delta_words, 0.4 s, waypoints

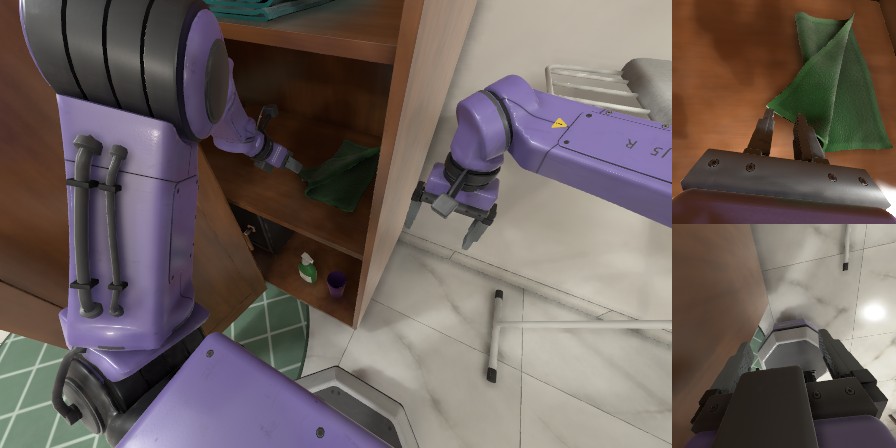R 191 346 283, 0 100 0, 88 0 -47, 94. L -124 406 569, 39 75 52, 80 0 -60, 30. Camera 1018, 0 76 65, 100 0 0

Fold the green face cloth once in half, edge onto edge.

R right 0 L right 8 down 37 away 44 tipaway 1 ccw 1
